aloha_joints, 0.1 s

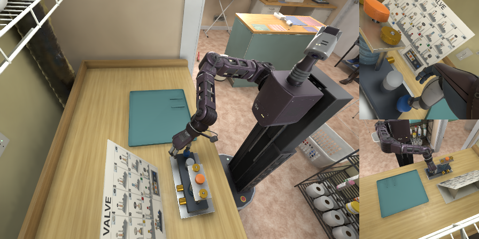R joints 104 1 -106 83 71 -61 72, 536 145 95, -1 -1 -100, 94 33 -1, 41, tips 13 12 104, 20 66 105, 5 66 105, -8 34 55, -18 32 50. Torso joints 752. Base. Camera 655 484 723, -18 -63 -76, -98 17 9
[1.820, 0.023, -1.852, 1.457, 1.240, -1.067, 1.262, 0.51, 0.013, 0.012, 0.104, 0.020, 0.066, 0.105, 0.005, 0.066, 0.105, -0.008, 0.034, 0.055, -0.018, 0.032, 0.050, 0.752, 0.000, 0.000, 0.000]

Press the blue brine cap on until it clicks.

[1.907, 0.060, -1.835, 1.557, 1.274, -1.101, 1.305, 0.74, 0.012, 0.002, 0.105, 0.020, 0.075, 0.105, 0.005, 0.075, 0.105, -0.008, 0.034, 0.055, -0.017, 0.033, 0.049, 0.751, 0.000, 0.000, 0.000]
